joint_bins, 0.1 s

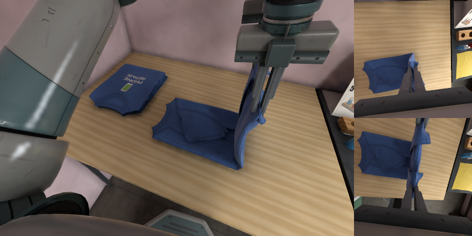R joints 124 26 -93 120 -56 94 -82, 417 -101 275, -2 -17 -99, -9 -98 17, 8. L joints 115 3 -97 71 121 -84 61, 616 -115 276, -3 -17 -99, -9 -98 17, 8. Torso joints 607. Base. Head 15 50. Camera 130 19 527, 62 17 -77, 26 -97 0

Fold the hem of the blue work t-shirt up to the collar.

129 132 127 130 129 128 128 12 127 123 129 122 129 127 126 13 128 127 130 131 128 128
